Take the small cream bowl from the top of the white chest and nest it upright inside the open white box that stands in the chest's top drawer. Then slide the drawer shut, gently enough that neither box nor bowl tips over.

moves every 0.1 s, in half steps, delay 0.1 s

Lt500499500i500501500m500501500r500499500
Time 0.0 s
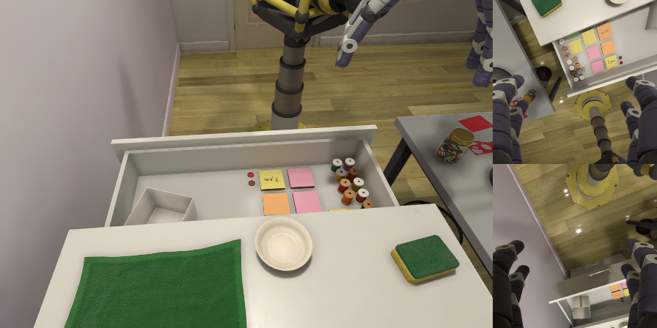C549 R480576496500600500596500472201t529383735i529616735m471616735r471384735e424508599 L575570373500600500404500529202t529617735i529383735m471383735r471617735e671506437

L490506492500500498500t500488500i500512500m500512500r500488500
L475514478499500496500
L454524464498500492500t500490500i500511500m500511500r500489500
L440532453498500488500t500494500i500511500m500511500r500489500
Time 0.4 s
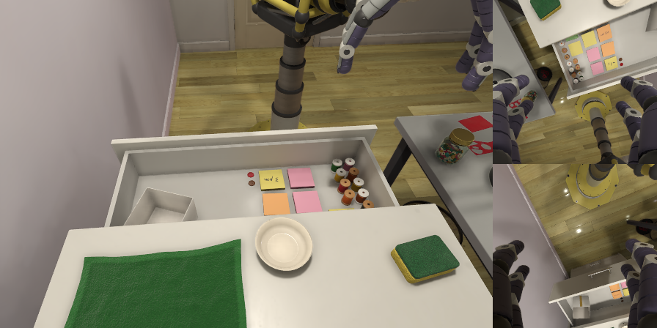C549 R480576496500600500596500472201t529383735i529616735m471616735r471384735e424508599 L571572370502600500404502529185t529605735i529395735m471395735r471605735e668505435

L432538446495500487500t500495500i500511500m500511500r500489500
L430538443494500489500t500495500i500511500m500511500r500489500e400472461
L429540441494500489500t500493500i500511500m500511500r500489500e402482458
L430538443494500489500t500492500i500511500m500511500r500489500e413510444
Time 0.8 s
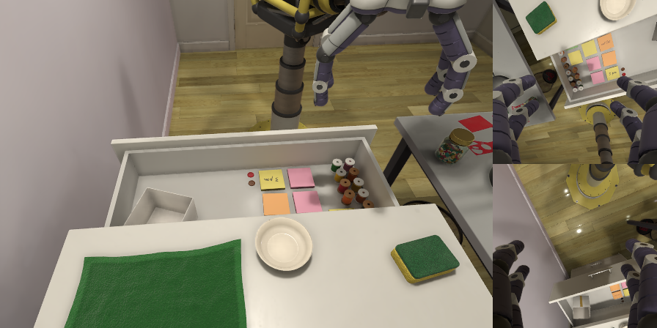C549 R480576496500600500596500472201t529383735i529616735m471616735r471384735e425508599 L557579358512599498405512528163t529597735i529409735m471409735r471591735e648499426

L430538443492502489500t500492500i500511500m500511500r500489500e414514446
L431540442492502491500t500491500i500511500m500511500r500489500e407502461
L430536443492500491500t500491500i500511500m500511500r500489500
L430536443492500489500t500491500i500511500m500511500r500489500
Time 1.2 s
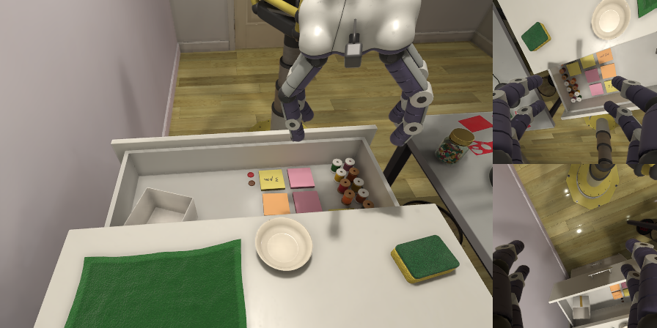C549 R480576496500600500596500472201t529383735i529616735m471616735r471384735e425508599 L543587346521598496407522528137t529586735i529423735m471423735r471577735e626500415

L430540443492502489500t500491500i500512500m500512500r500488500
L430542443492502489500t500490500i500512500m500512500r500488500
L432544444492502489500t500490500i500512500m500512500r500488500e400534469
L435546448492502489500t500491500i500512500m500512500r500488500e411546465
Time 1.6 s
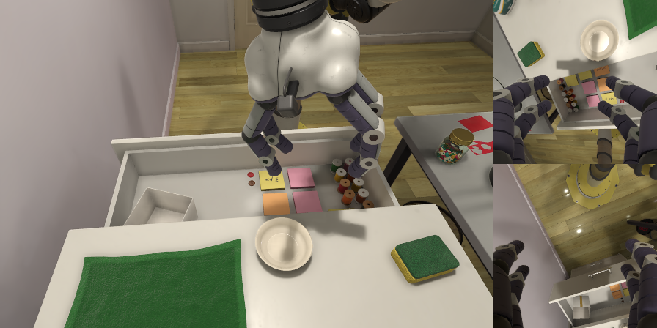C549 R480576496500600500596500472201t529383735i529616735m471616735r471384735e424508599 L528596334531595493409531527110t529573735i529438735m471438735r471562735e601502409

L439552449492500489500t500489500i500512500m500512500r500488500
L439554449492500489500t500489500i500512500m500512500r500488500
L437558451492502489500t500488500i500513500m500513500r500488500e404556478
L442562452492502489500t500488500i500513500m500513500r500487500e415566474
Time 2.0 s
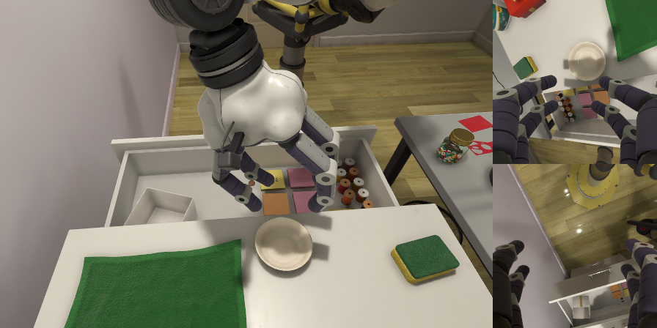C549 R479576496500600500596500472201t529383735i529616735m471616735r471384735e425508599 L516606323539592491412540526081t529559735i529453735m471453735r471547735e578512403

L451560459494502491500t500487500i500513500m500513500r500487500e427564480
L464544471495502493500t500487500i500513500m500513500r500487500e452552485
L478524484t500487500i500513500m500513500r500487500e479534488
L492510491t500487500i500506500m500506500r500494500e501510494
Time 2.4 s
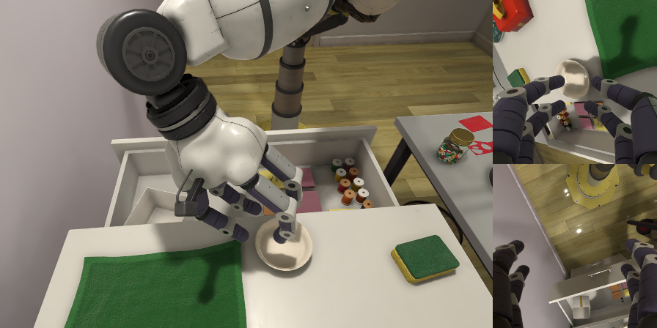C549 R479576496500600500596500472201t529383735i529616735m471616735r471384735e424508599 L506617316545588489415547525047t529542735i529469735m471469735r471531735e561527398

L499502496496502501500t500487500i500506500m500506500r500494500e508496498
L500498500t500487500
Lt500495498i500512497m500512497r500488497
Lt500496499i500501499m500501499r500498499
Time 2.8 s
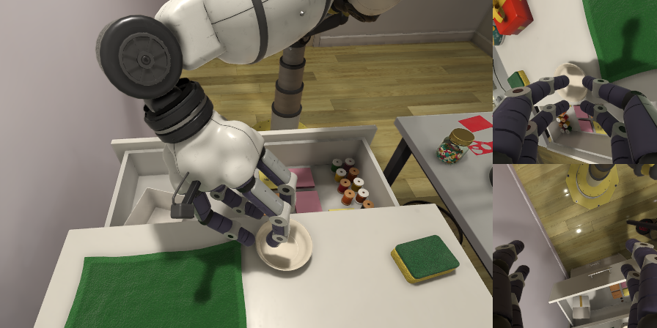C549 R480576496500600500596500472201t529383735i529616735m471616735r471384735e424508599 L506618315545588487416547525023t529525735i529477735m471477735r471524735e560529398

L500510500t500498500m500498500r500501500
L498526498i500496501
L495538497
L497542496500500502500
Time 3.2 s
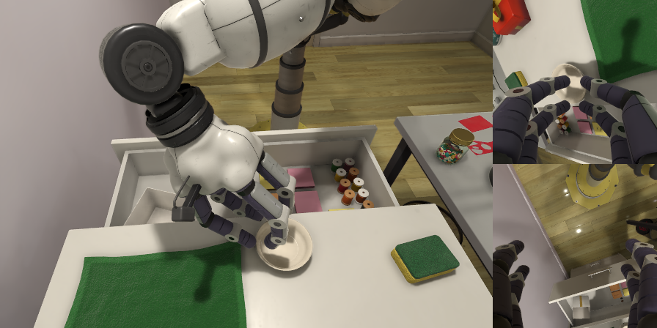C549 R480576496500600500596500472201t529383735i529616735m471616735r471384735e424508599 L506621315545588487415547525019t529523734i529478734m471478734r471522734e561529397

L502538500
L506530499
L504520499
L502510500
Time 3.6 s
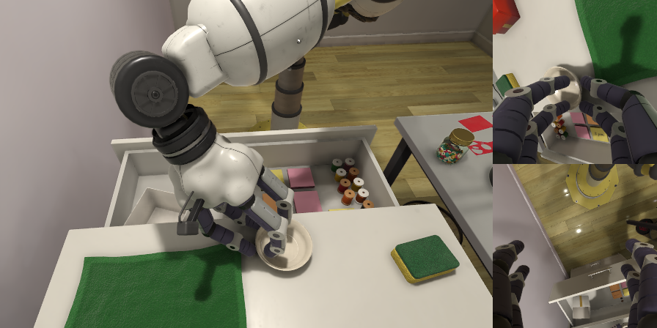C549 R480576496500600500596500472201t529383735i529616735m471616735r471384735e424508599 L506629315545588487415547525020t529523735i529478734m471477734r471522734e560532396

hold
hold
Lt500495500i500504500m500504500r500496500
hold
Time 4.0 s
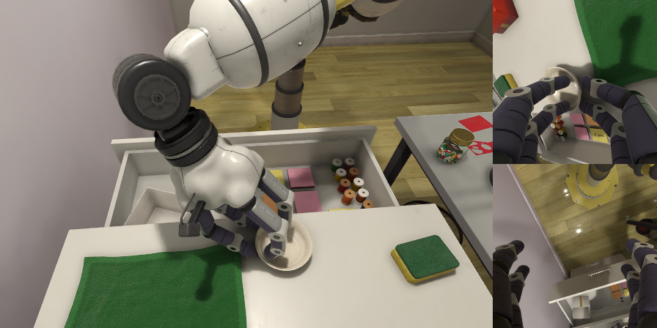C549 R480576496500600500596500472201t529383735i529616735m471616735r471384735e424508599 L506630315544589487415546525019t529522735i529478734m471477734r471522734e561532396

Lt500495500i500504500m500504500r500496500
Lt500495500i500504500m500504500r500496500
Lt500495500i500504500m500504500r500496500
Lt500500499i500505500m500505500r500496500
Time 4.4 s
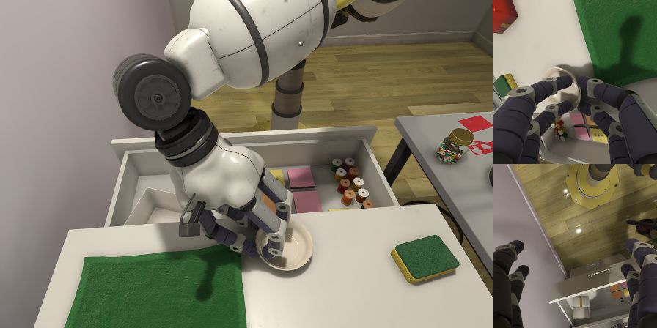C549 R480576496500600500596500472201t529383735i529616735m471616735r471384735e424508599 L506630315544589487415546525008t529516735i529482735m471482735r471517734e561532396

Lt500498499i500502499m500501499r500499499
Lt500495498i500505498m500505498r500496498
Lt500491497i500508496m500509496r500491496
Lt500491497i500510496m500511496r500489496
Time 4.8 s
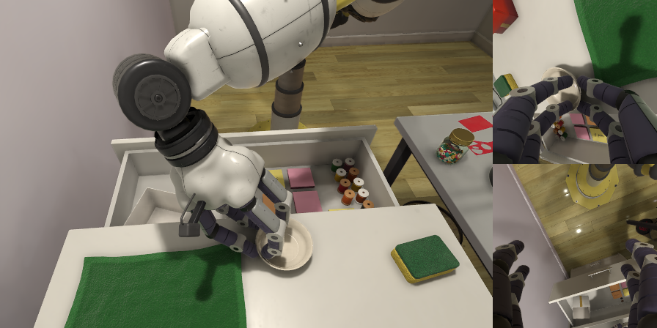C549 R480576496500600500596500472201t529383735i529616735m471616735r471384735e424508599 L506630315544589487415546525006t530515735i529484735m471483734r471516734e561532396

L500492500i500510496m500510496r500490496
L500478500
L493458504501500504500
L482440510502500512500
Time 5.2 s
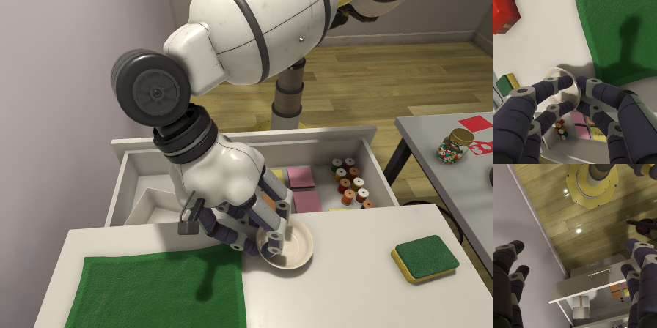C549 R480576496500600500596500472201t529383735i529616735m471616735r471384735e424508599 L506627315544589487415546525005t530514734i529484734m471484734r471515734e561531396

L465432519503500518500
L449436529504498520500
L430450538504498522500
L415470545507498523500e499494506
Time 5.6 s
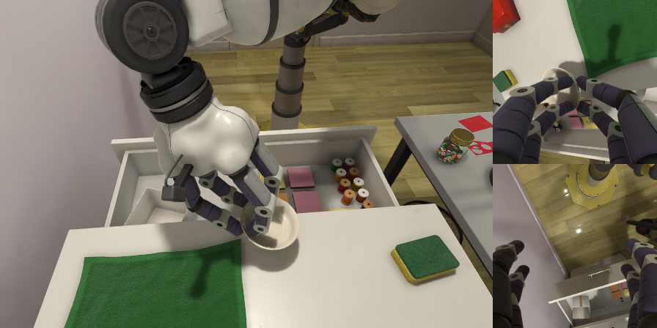C549 R480576496500600500596500472201t529383735i529616735m471616735r471384735e424508599 L497614320532594489410534526005t530514734i529484734m471484734r471515734e565526398

L410488550507500525500
L409498553507500525500e505510493
L405498556507500525500e508518488
L405500554507498527500e506516489
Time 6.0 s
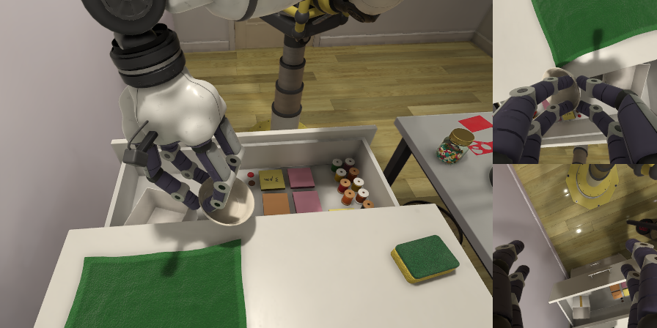C549 R480576496500600500596500472201t529383735i529616735m471616735r471384735e424508599 L477611331515599493405517527005t530514734i529484734m471484734r471515734e564525398

L404504552507498527500e505510495
L404510552507498527500e501510496
L409524545505500527500e502516489
L417540535505500526500
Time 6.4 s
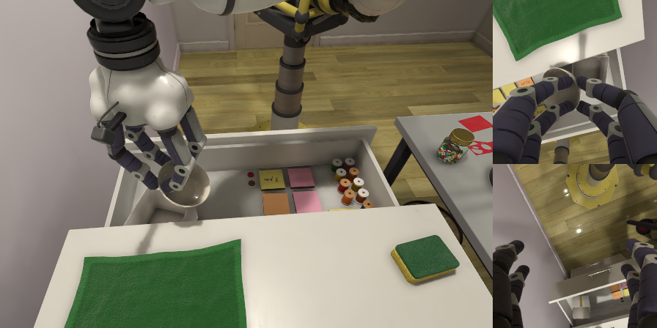C549 R480576496500600500596500472201t529383735i529616735m471616735r471384735e424508599 L456612342498600497403499526005t530514734i529484734m471484734r471515734e564527397

L429554524507500525500
L442560514507500525500
L454562505504500522500
L469552500503498518500
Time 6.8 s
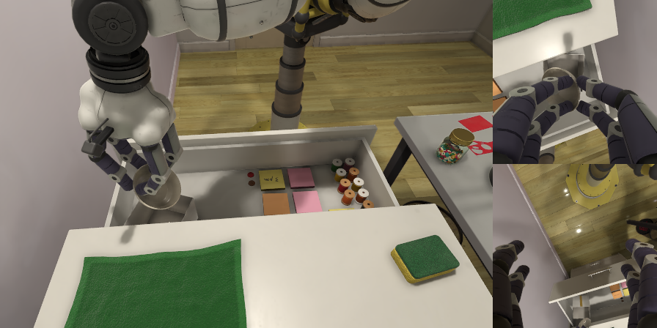C549 R480576496500600500596500472201t529383735i529616735m471616735r471384735e424508599 L441623347482598501405483525005t530514734i529484734m471484734r471515734e563532395

L482536500503500514500
L494516499502500508500
hold
hold
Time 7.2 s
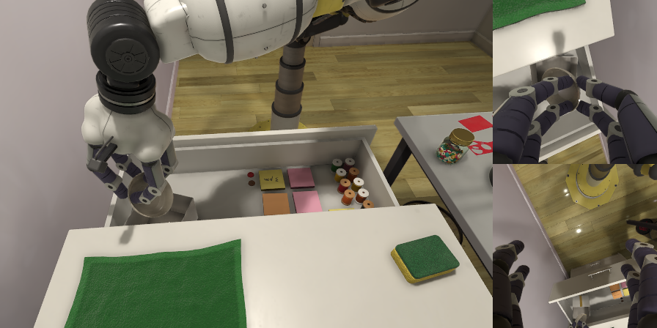C549 R480576496500600500596500472201t529383735i529616735m471616735r471384735e424508599 L437629347476597502406476525005t530514734i529484734m471484734r471515734e565537392

hold
hold
L499520496
L499538494
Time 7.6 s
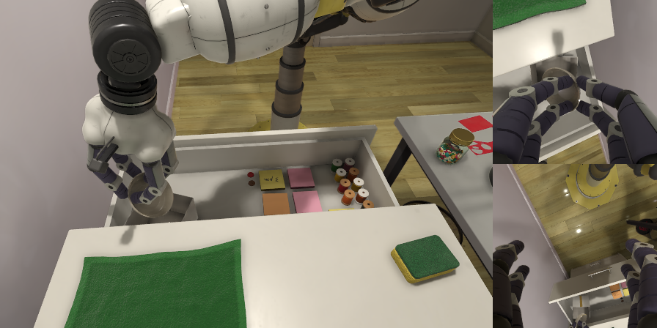C549 R480576496500600500596500472201t529383735i529616735m471616735r471384735e424508599 L437629347475597502406476524005t530514734i529484734m471484734r471515734e566537392

L500552492502500498500
L500552492
L499550494e494526491
L502552498e502524489
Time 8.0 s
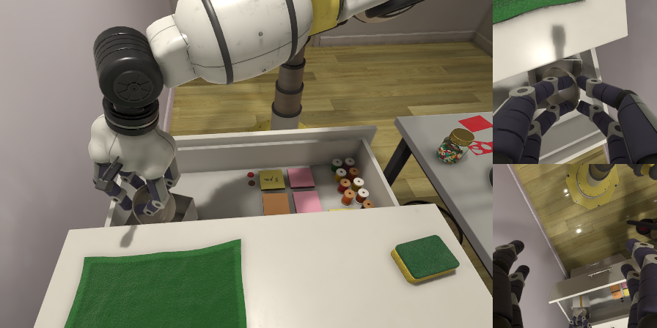C549 R480576496500600500596500472201t529383735i529616735m471616735r471384735e424508599 L437640345477597503406477524005t530514734i529484734m471484734r471515734e563541391

L508552498e510518490
L514548497e512516489
L518542498
L520540498
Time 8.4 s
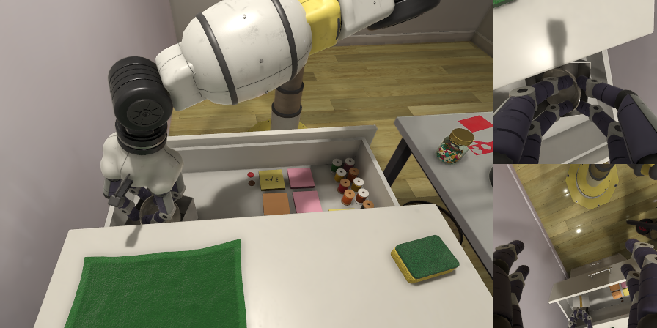C549 R480576496500600500596500472201t529383735i529616735m471616735r471384735e424508599 L439651345477597503406477524005t530514734i529484734m471484734r471515734e564545389

L516530499
L513520502
L508514500
L508514500t500495498i500508497m500507497r500494498
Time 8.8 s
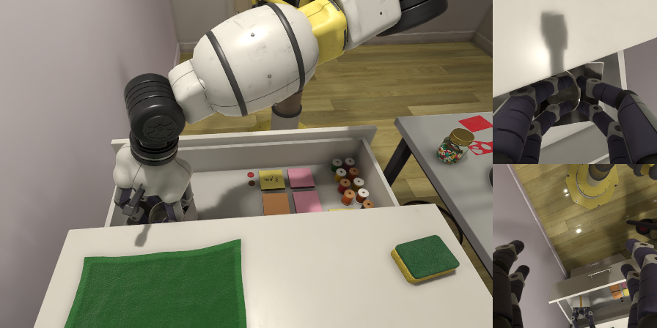C549 R480576496500600500596500472201t529383735i529616735m471616735r471384735e424508599 L442657345476597503406476524005t530514734i529484734m471484734r471515734e567547387

Lt500498499i500503499m500503499r500498499
Lt500501500i500499500m500499500r500501500
Lt500503500i500497500m500497500r500503500
Lt500503500i500497500m500497500r500503500
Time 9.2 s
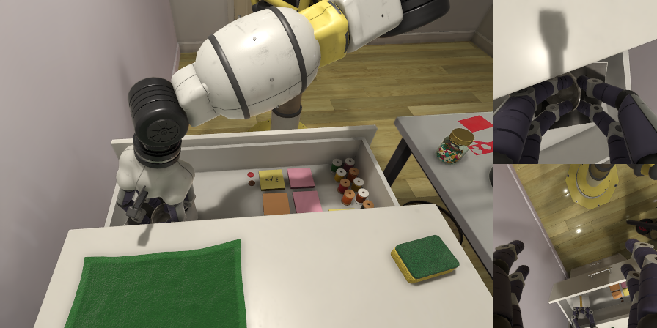C549 R480576496500600500596500472201t529383735i529616735m471616735r471384735e424508599 L443658345476597503406476524007t530515735i529483735m471483734r471516734e568548387

hold
L502502500i500498500m500498500
Li500498500m500498500r500503500
L500502500t500504500i500494500m500494500r500507500
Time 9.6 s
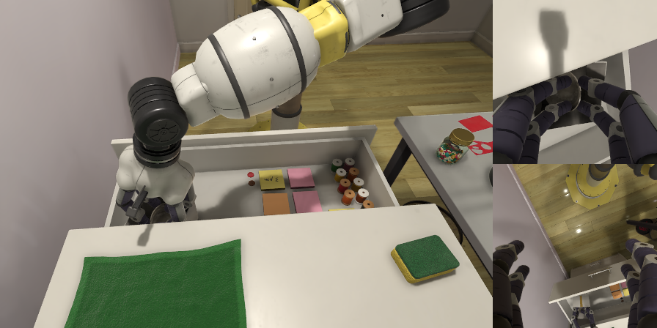C549 R480576496500600500596500472201t529383735i529616735m471616735r471384735e424508599 L443658345476597503406476524011t530518735i529481734m471481734r471517734e568548387

L500498500i500493500m500493500r500508501
L500494500t500504500i500493501m500492501r500510502
L498492502i500494501r500511503
L498490502m500495502
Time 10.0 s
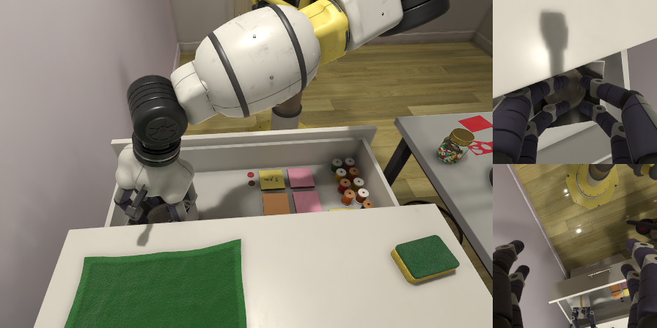C549 R480576496500600500596500472201t529383735i529616735m471616735r471384735e424508599 L443657345477597503406477524021t530523735i529476734m471477734r471522733e568547387

L496488503m500496501r500507502
L496488503i500502500
Li500504500m500503500
Lm500504500r500501501
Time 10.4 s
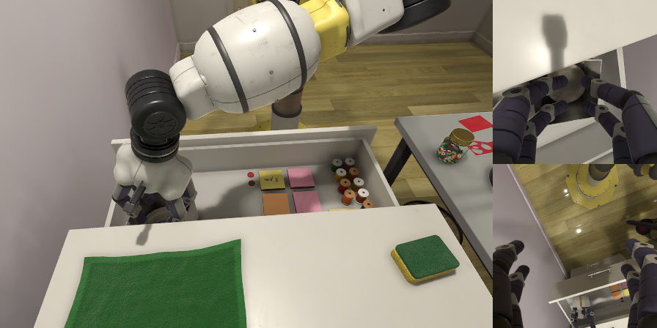C549 R480576496500600500596500472201t529383735i529616735m471616735r471384735e424508599 L442655345476597503406476524023t530523735i529474735m471472735r471528735e568546387

Lm500504500r500499501
Lr500498500
L500498500r500497500
L498480502r500496499
L495460505498500498500r500496499
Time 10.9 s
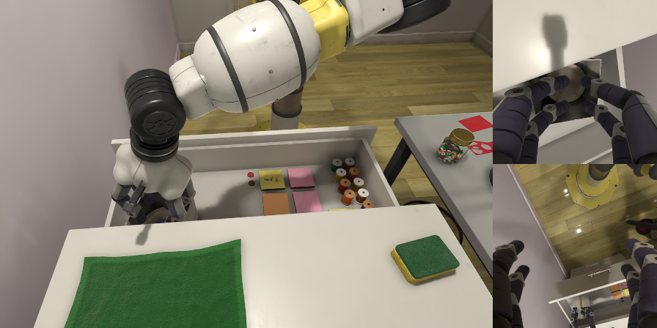C549 R480576496500600500596500472201t529383735i529616735m471616735r471384735e424508599 L442655345476597503406476524021t530523735i529477735m471477735r471527736e568546387

L494436509497498496500
L494422513497496496500e495464515
L498414523497494496500e503456518
L510422539497494495500e512452518
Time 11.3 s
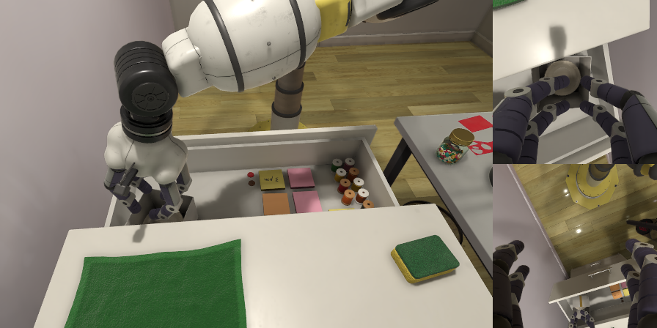C549 R479576496500600500596500472201t529383735i529616735m471616735r471384735e424508599 L441643347477597501405478523021t530523735i529477735m471477735r471523735e568540390

L523440563497494495500
L537460582497494495500
L547480593497492495500
L552490600498492492500
